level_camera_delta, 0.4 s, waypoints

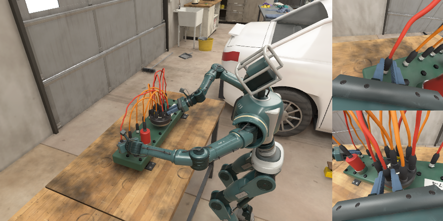R -1 784 1253, -89 44 -8, -8 1 100, 18. L -262 852 1037, -51 45 73, 82 0 57, 18. Base. Camera 990, -1 53 85, 100 2 0

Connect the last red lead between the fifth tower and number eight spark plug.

R498530500501500492482 L498534502495501495482 B500500500
